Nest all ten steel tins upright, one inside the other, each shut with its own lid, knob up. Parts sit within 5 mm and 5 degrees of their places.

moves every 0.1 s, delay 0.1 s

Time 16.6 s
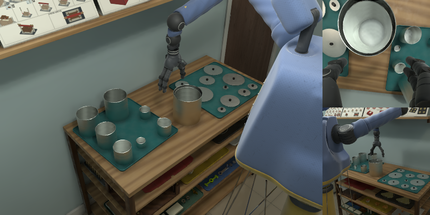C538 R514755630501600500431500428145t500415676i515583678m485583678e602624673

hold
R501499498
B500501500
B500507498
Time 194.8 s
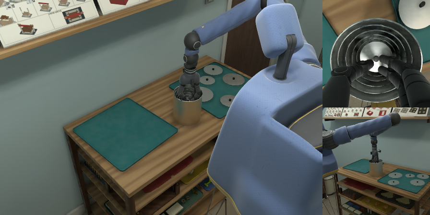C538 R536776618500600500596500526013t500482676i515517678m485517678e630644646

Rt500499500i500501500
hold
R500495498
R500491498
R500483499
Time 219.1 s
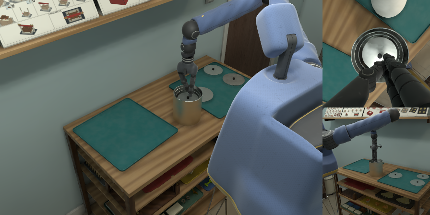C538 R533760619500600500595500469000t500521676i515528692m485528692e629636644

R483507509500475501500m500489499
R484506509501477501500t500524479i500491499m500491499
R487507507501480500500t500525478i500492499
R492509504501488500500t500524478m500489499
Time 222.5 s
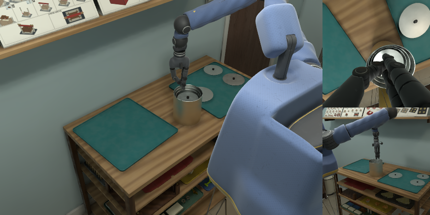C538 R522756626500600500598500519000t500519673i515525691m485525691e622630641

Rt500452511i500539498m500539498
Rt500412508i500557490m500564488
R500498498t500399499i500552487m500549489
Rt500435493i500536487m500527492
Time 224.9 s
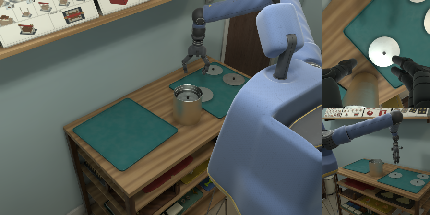C538 R552767678500600499600500497083t500442676i515546678m485548678e648641645

R526513545501507500500t500511500i500488500m500488500
R526513545501507500500t500512500i500488500m500488500e506525505
R526513544501507499500t500512500i500488500m500488500e504527505
R526514544501507499500t500512500i500488500m500488500e499521504
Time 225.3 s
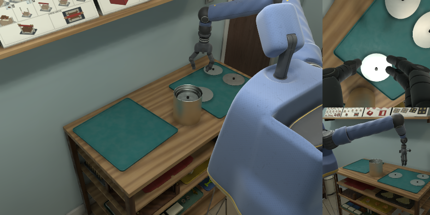C538 R563772695500600499599500488060t500452676i515534678m485535678e652647646

R525513544502507500500t500512500i500490500m500488500
R525514544502506500500t500512500i500495500m500495500
R525515544501506500500t500512500i500496500m500495500
R524517543501505500500i500499500m500499500e485527505
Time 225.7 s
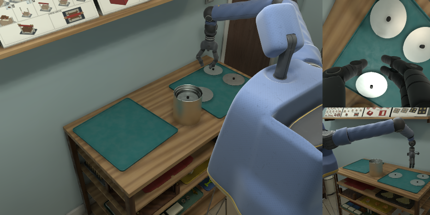C538 R574779715500600499597500478032t500467677i515521678m485521678e652655648

R525519543501505500500t500506498i500493498m500492498e483532505
R523521539501504500500t500503500i500499500m500499500e478533505
R520522534501503500500t500505499i500496499m500496499
R513521523502502499500t500513496i500492497m500492497
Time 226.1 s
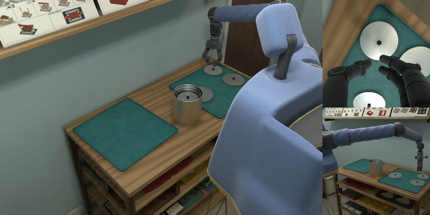C538 R585787733500600499596500470017t500477676i515517677m485517677e645666650

R506519510t500500501i500501500m500501500
R500513501t500498501i500504501m500504501
hold
Rt500498501
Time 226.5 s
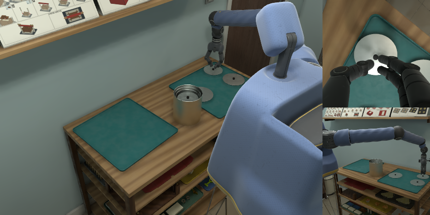C538 R590797742501600499595499468011t500482676i515515677m485515677e640672650

hold
hold
hold
hold
hold
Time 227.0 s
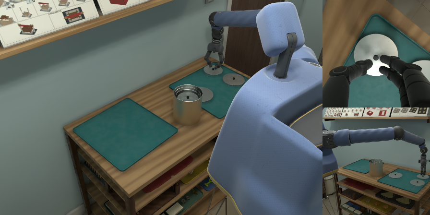C538 R590797742501600500595499468016t500480677i515518677m485518678e640672650

hold
R500503497t500505500i500496500m500496500
R500507496
R501507496t500505500
R500504498500501501500t500505500i500496500m500496500
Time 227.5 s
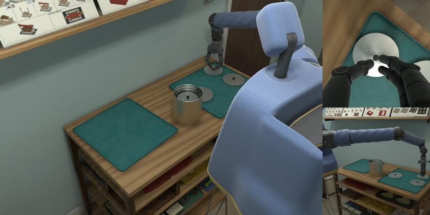C538 R590800742501600500595499468009t500484677i515515678m485515678e640674650

R500501498t500505500i500496500m500496500
R500499498500500500500t500505500m500496500
Rt500505500i500496500m500496500
Ri500496500m500496500
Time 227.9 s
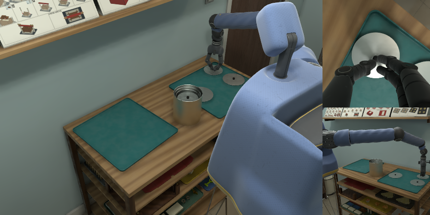C538 R590801742500600500595500468000t500489677i515511678m485511678e641675651

Rt500502500i500496500m500496500
Rt500502499i500499500m500499500
Rt500506497i500496498m500497498
Rt500509495i500494497m500494497
Rt500510496i500493497
hold
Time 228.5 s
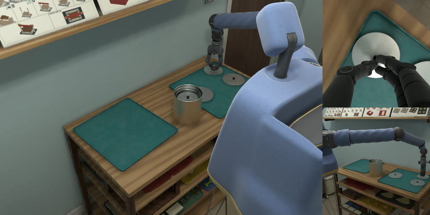C538 R590801742500600500595500468000t500493676i515509678m485506677e640675651

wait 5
R501498498
hold
hold
hold
R499490496t500510495i500491496m500495498
R497482492t500511495m500494498
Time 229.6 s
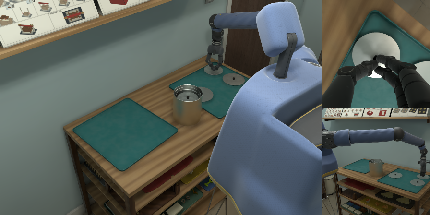C538 R590801742500600500595500468000t500493676i515509678m485506677e641675651

R491474479
R486471465500501500500
R482470456
R481471452500501500500
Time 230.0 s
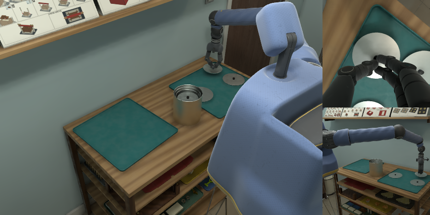C538 R587792734500600500595500467000t500494676i515510678m485505677e648667650

R479473452499501500500
R479474452e509487497
R478475451499501500500e507487497
R479475450499502500500e507488497
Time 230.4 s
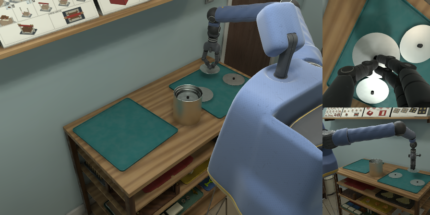C538 R578781715500600501594500466000t500494676i515510678m485505677e658660648

R480474450
R479476450499501500500
R479476450499502500500
R479477450e493483498
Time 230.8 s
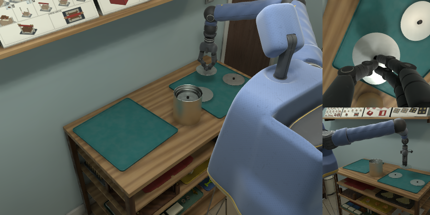C538 R569771695500600501593501464000t500494676i515510678m485505677e662654646

R478476451e488476497
R478476450499501500500e488479497
R478477449499502500500e490486498
R479478450e486481497
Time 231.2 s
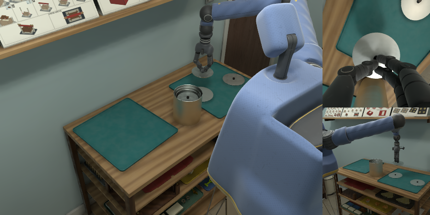C538 R560762674500600501593501463000t500494676i515510678m485505677e660646645

R479479450498501500500e482474495
R478480450499501500500e481479496
R479483451499501499500e481487498
R482488457499501499500
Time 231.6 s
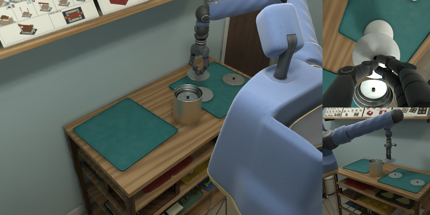C538 R551754654500600501592501461000t500494676i515510678m485505677e654636643

R488498471
R494508485
R498508494
hold
